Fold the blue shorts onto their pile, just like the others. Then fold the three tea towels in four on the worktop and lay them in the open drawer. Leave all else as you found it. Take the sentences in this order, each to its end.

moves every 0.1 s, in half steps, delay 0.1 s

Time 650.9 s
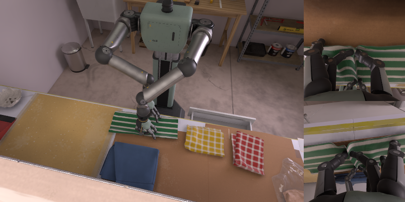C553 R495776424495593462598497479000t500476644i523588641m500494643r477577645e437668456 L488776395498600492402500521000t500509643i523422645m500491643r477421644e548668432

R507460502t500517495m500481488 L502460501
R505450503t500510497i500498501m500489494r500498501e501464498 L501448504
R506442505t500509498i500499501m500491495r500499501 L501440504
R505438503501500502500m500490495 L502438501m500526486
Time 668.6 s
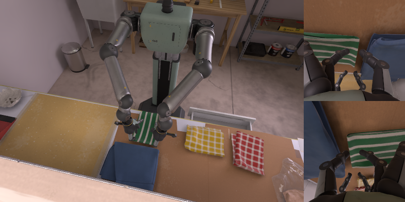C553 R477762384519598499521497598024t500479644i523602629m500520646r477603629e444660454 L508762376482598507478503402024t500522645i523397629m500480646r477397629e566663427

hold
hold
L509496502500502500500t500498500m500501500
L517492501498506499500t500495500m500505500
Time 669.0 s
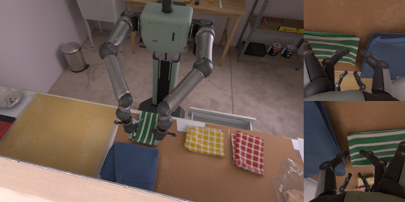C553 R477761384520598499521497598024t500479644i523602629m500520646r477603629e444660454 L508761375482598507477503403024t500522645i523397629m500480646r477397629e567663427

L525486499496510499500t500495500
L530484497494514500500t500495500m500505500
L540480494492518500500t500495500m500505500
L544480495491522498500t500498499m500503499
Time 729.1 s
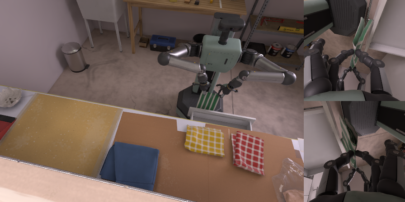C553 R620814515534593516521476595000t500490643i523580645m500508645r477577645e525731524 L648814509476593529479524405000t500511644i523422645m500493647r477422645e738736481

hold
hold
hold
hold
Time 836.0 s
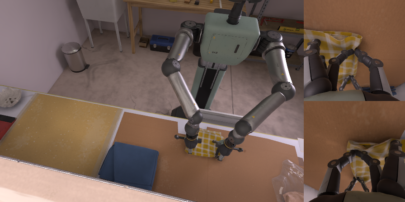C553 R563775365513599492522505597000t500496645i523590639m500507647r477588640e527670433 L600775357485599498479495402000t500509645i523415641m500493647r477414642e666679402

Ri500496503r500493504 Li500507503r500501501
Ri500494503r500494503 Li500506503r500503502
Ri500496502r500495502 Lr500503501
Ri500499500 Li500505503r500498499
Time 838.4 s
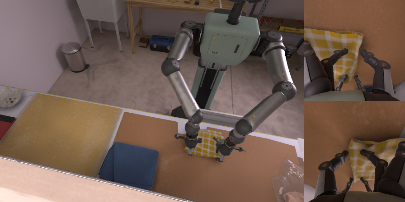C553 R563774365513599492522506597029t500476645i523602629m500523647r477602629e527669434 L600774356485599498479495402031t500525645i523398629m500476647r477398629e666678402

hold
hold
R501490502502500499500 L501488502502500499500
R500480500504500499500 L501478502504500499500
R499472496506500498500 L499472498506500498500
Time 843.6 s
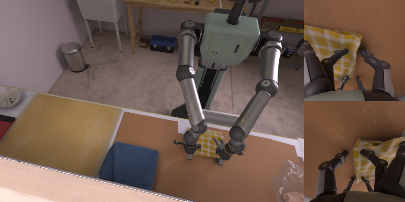C553 R562775361516599507519490598029t500476645i523602629m500523647r477602629e546676428 L600776355489599513481511402030t500525645i523398629m500477646r477398629e647679406

Rt500499500 L501498504
hold
hold
hold
R501502510t500503500m500497500 Lt500497500m500503500
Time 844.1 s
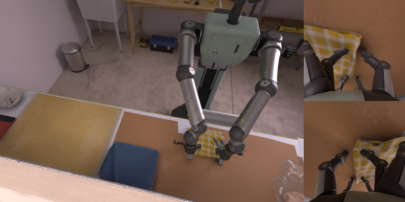C553 R562775361516599507519490598029t500476645i523602629m500523647r477602629e546676428 L600776355489599513481511402030t500525645i523398629m500477646r477398629e646679406

R501502512t500504500m500495500 L502498508t500495500m500505500
R501504512 L503496510
R502502514t500504500m500495500 L503496512t500495500m500505500
R502502514t500504500m500495500 L505498511t500495500m500505500
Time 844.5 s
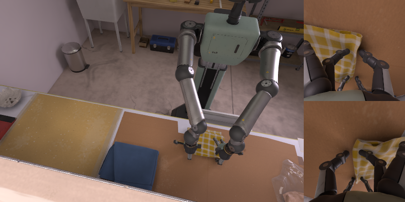C553 R562775361515599507519490598022t500478645i523602629m500518647r477602629e545675429 L600776355489599513481511402022t500521645i523398629m500481647r477398629e647678406

R501502512t500504500m500495500 L505498509m500505500
R501502512t500504500m500495500 L503498510t500496500m500505500
R502502514t500504500m500495500 L503498510t500495500m500505500
Rt500504500m500495500 L503498510m500505500
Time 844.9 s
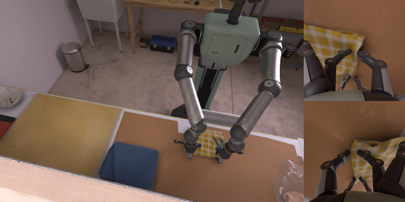C553 R562775363516599507519490598012t500483645i523602629m500512647r477602629e543674429 L600776356489599513481511402010t500515645i523398629m500488647r477398629e650678405

R501502512t500504500m500495500 L503498510t500495500m500505500
Rt500504500m500495500 Lt500495500m500505500
Rt500504501m500495500 Lt500495500m500505500
R500502508t500504501m500494500 L502498506t500495500m500506500
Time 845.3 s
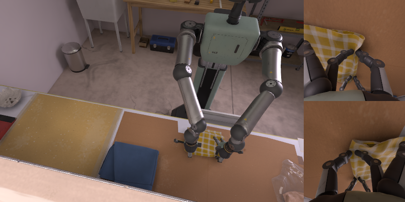C553 R562775363516599507519490598003t500486645i523602629m500507647r477602629e542674429 L600776357489599513481511402001t500511645i523398629m500492647r477398629e651678405

Rt500504500m500494499 Lt500494500m500506500
R500502508t500506500m500495500 Lt500493499m500507499
Rt500506500 Lt500489495i500501501m500516492r500501501
Lt500479489i500504503m500530482r500503503
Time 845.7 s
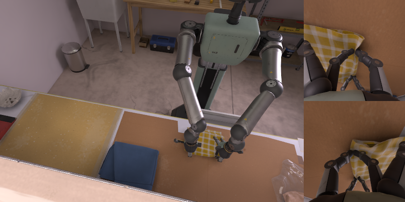C553 R562775363516599507519490598000t500489646i523602629m500503648r477602629e542674429 L600775357489599513481511402000t500510647i523398629m500493649r477398629e651677405

Rt500507499 Lt500472484i500507506m500539473r500505504
Rt500507497m500490495 Li500506505r500506505
Rt500515492i500496504m500477487r500496503 Li500506505r500506505
Rt500519490i500494505m500471482r500495504 Lt500474485i500505504m500538474r500505504
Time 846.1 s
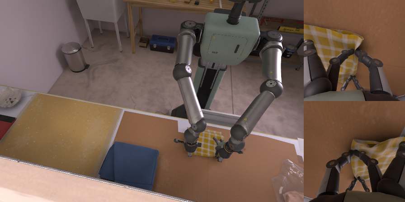C553 R562775364516598507519490598000t500492646i523602629m500503648r477602630e542674429 L600776357489599513481511402000t500509646i523404635m500494648r477403633e651677405

Rt500509494i500496503m500484489r500497503 Lt500484490i500501501m500526483r500501501
R500500506t500491499i500501499m500507497r500502499 L504496505t500505497i500495496m500499495r500495496
R500498506t500483500i500505496m500523499r500504497 Lt500519499i500492493m500480499r500492494
R499494504t500482500m500526500 L501494504t500522500i500492494m500476500r500493494
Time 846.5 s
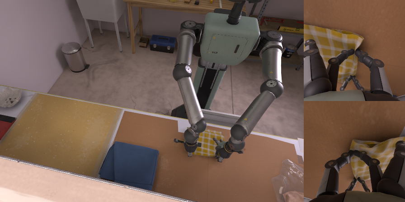C553 R562776364516598508519489598005t500487644i523600631m500510645r477601631e542674429 L601775357489599513481511402006t500514644i523403634m500491645r477401632e652677404

R499492504t500477500m500520501 L501494504i500496497m500478501
Rt500483500m500509500 L502494506t500509500i500496496m500490500
R501494504t500492500 L504494505m500497500r500498498
Rt500499500 Lr500498498
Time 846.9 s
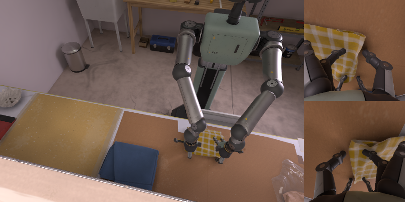C553 R562775364516598508519489598043t500468645i523603629m500528646r477602629e542673429 L600775357489599513481511402042t500530645i523399630m500471646r477401632e652677404

Rt500502500
R500498506 Lm500501500
hold
Lr500497498
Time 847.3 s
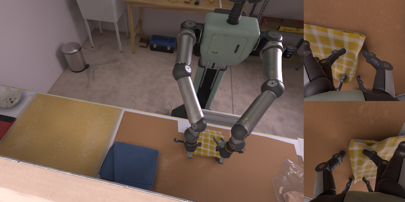C553 R562774364516598508519490598043t500468645i523603629m500529646r477602629e541673429 L601774357489599513481511402042t500531645i523398629m500471647r477402633e652677404

hold
R501498504 Lr500496496
R501494504 L502494506r500497497
R501488504 L501488504
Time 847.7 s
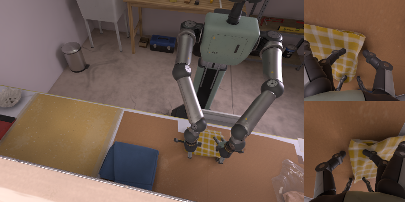C553 R562774364516598508519489598042t500469645i523603629m500529646r477602629e542673429 L601774357489599513481511402042t500531645i523398629m500471647r477399631e652677404

R501482504 L501480504
R503478503 L501476504
R506478500 L502478501498500501500
R510482499498502501500 L502482499
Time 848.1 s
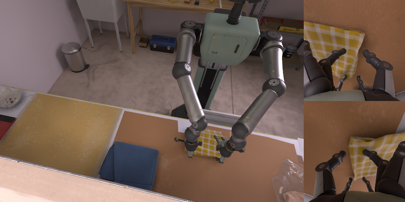C553 R563770363516598507519490598042t500469645i523603629m500529646r477602629e541670429 L600770357489599512481510402042t500531645i523398629m500471647r477398629e653674404

R514486498496504501500 L499486498498502501500
R518488497 L496488495496504501500
R520492496496502501500 L496490495
R520496496496502501500 L498494494496502501500
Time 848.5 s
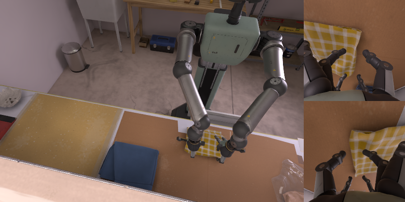C553 R566768362515599505521491597042t500469645i523603629m500529646r477602629e542669429 L600768355488599511480508402042t500531645i523398629m500471647r477398629e653673404

R514496498 L499496498
R507498502
hold
L501498504
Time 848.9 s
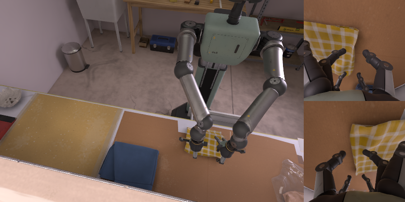C553 R568768361515599504522493597042t500469645i523603629m500529646r477602629e543669429 L599767354488599509479507402042t500531645i523398629m500471647r477398629e652672404

hold
hold
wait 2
R501498502
hold
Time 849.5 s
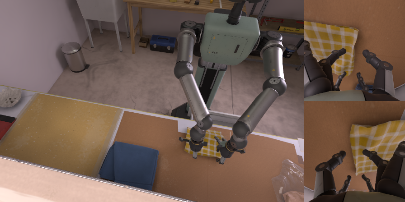C553 R568768361515599504522493597042t500469645i523602629m500529646r477602629e543669429 L599767354488599509479507402042t500531645i523398629m500471647r477398629e652672404

hold
R502498506
hold
hold
R501500504 L502502506
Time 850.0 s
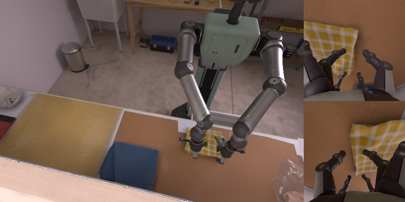C553 R568768361515599504522493597042t500469645i523602629m500529646r477602629e544669429 L599767354488599509479507402042t500531645i523398629m500471647r477398629e652672404

R501504504500498500500 L502506508500498500500
R499510504 L504512507500496500500
R499512502500496500500 L504514507500496500500
R499512502 L503516510
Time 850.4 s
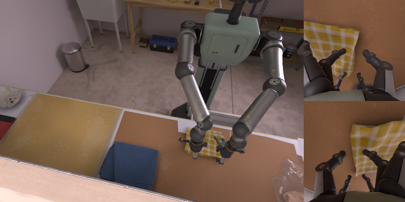C553 R568770360515599504521493598042t500469645i523603629m500529646r477602629e545670428 L600770354488599509481507402042t500531645i523398629m500471647r477398629e653673404

R501512504498496501500 L502514508500498500500
R502514506 L502514508
R500516506 L500514508
R500512506 L502512508
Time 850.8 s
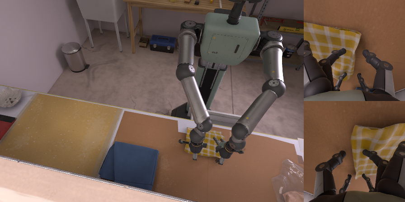C553 R568773360515599504518493598042t500469645i523602629m500529646r477602629e546673428 L600773355488599509482507402042t500531645i523398629m500471647r477398629e653676404

R500508506 L502508506
L504504505
hold
hold
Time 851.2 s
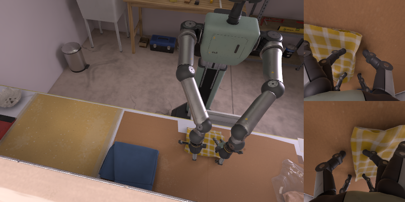C553 R568775360515599504518493598042t500469645i523602629m500529646r477602629e546674428 L600775355488599509482507402042t500531645i523398629m500471647r477398629e653677404

hold
R499500504498500499500 L501498504496500501500
R499500504494500500500 L501498504494500502500
R502500506494500502500 L502500506492500500500
R502498506494500502500 L502500506492498500500
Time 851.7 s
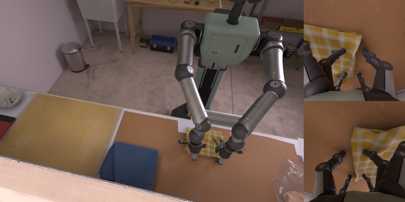C553 R568775360515599502518495598042t500469645i523602629m500529646r477602629e544674429 L600775355487599507482505402042t500531645i523398629m500471647r477398629e655677403

hold
hold
hold
hold
